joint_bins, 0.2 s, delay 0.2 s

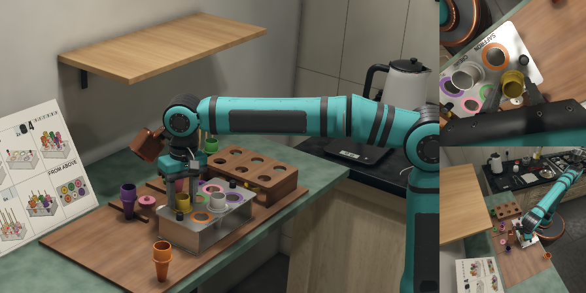R joints -44 1 94 0 84 47, 501 428 997, 0 0 -100, 5 100 0, 47. Camera -778 1282 1885, 72 -54 -43, -58 -81 4

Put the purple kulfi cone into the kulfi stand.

128 129 122 128 133 128 116
